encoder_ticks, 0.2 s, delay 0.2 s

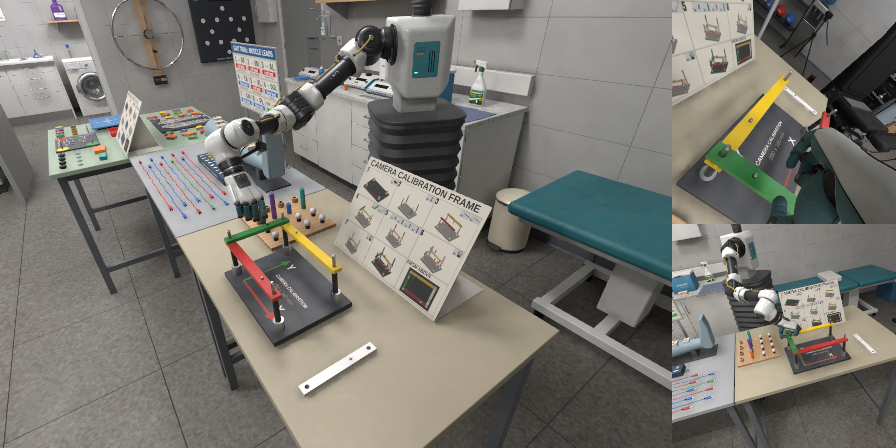R joints 29 51 58 74 -77 -58, 465 -574 963, -1 0 -100, 86 52 -1, 21, tips 16 22 107, 17 72 108, 7 44 74, -10 40 66, -21 39 60. Torso joints 449. Base. Camera 1349 -420 1466, -85 6 -52, 10 99 -4
2383,2633,2705,2887,1171,1394,21,16,22,107,17,72,108,7,44,74,-10,40,66,-21,39,60,449,0,0,2048

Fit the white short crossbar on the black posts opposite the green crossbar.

2393,2627,2695,2879,1168,1389,21,16,22,107,16,73,108,7,44,74,-10,40,66,-21,39,59,449,21,-1,2073
